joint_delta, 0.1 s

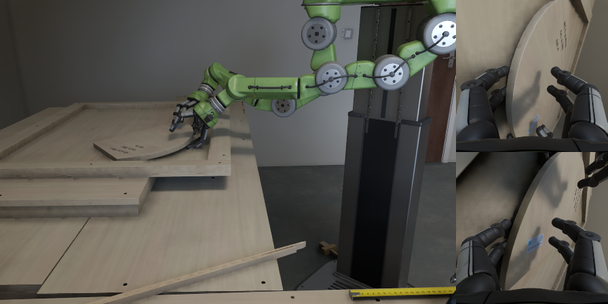R joints 68 -10 56 70 82 -117 -18, 416 -570 975, 72 3 -69, 69 1 72, 66, tips 19 -42 146, 18 41 146, -18 38 146, -18 -43 146. L joints -60 49 24 17 147 48 14, 528 -459 978, 57 -53 -63, 46 -43 78, 66, tips 19 38 147, 18 -44 146, -18 -44 146, -18 36 147. Torso joints 721. Camera 1357 557 1341, -69 -66 -31, -69 73 -2

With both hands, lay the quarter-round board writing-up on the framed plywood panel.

R487489522501481456532506t500498500i500505500m500505500r500486498 L502496516501520560446514t500505500i500491498m500491498r500506500 T501
